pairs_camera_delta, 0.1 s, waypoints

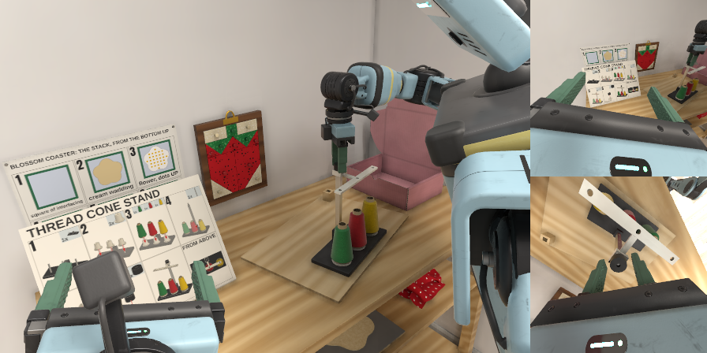R 200 -32 962, 8 92 40, 10 39 -92, 44. L -124 96 341, -31 -30 90, 94 7 35, 110. Base. Camera 633, -8 -91 -40

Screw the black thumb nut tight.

R: position x=+0 y=+1 z=+0 rotation rx=+0.2 ry=+0.3 rz=+0.0 grip=-44 | L: position x=+0 y=+0 z=+0 rotation rx=-0.1 ry=+0.0 rz=-0.1 | base forward=-1 left=+0 turn_left=+0.0
